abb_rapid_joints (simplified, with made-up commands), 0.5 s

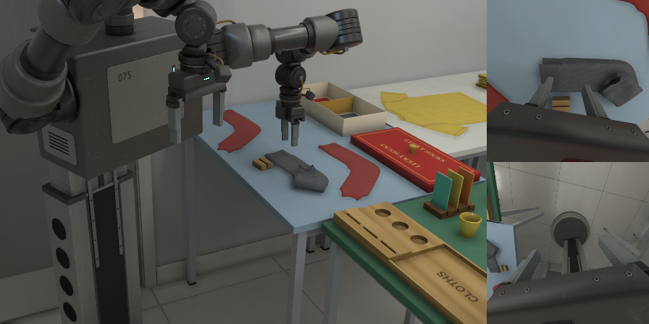R joints 133 8 -85 126 -69 39 -143, 314 -35 381, 0 0 -100, 0 -100 0, 110. L joints 102 54 106 117 69 -4 -17, 87 629 77, 9 -4 -100, 88 -46 9, 55. Torso joints 748. Base. Camera 1056 -813 822, -56 70 -43, 77 63 3
T_ROB_R: MoveAbsJ [132.7,8.4,-85.4,126.4,-69.4,39.3,-142.7], v10, fine, tool0;
T_ROB_R: g_MoveTo 110.0;
T_ROB_L: MoveAbsJ [102.1,54.2,105.9,117.1,68.9,-3.6,-16.9], v10, fine, tool0;
T_ROB_L: g_MoveTo 55.0;
Set_torso [748.2];
Set_base [0.0,0.0,0.0];

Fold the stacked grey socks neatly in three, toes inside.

T_ROB_R: MoveAbsJ [132.9,8.3,-85.4,126.2,-69.4,39.5,-142.9], v10, fine, tool0;
T_ROB_L: MoveAbsJ [108.4,60.6,100.2,116.0,68.3,-1.7,-12.5], v100, fine, tool0;
Set_torso [746.7];
